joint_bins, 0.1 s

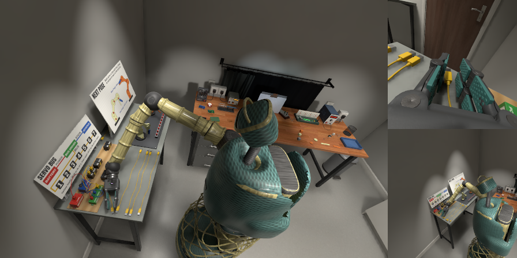R joints 105 24 37 94 40 -49 41, 711 73 27, -21 94 -26, 98 22 0, 25. Torso joints 663. Base. Camera 402 508 1140, -10 -71 -70, -99 0 15

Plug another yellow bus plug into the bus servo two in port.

128 128 128 128 128 128 128 57 128 128 128 128
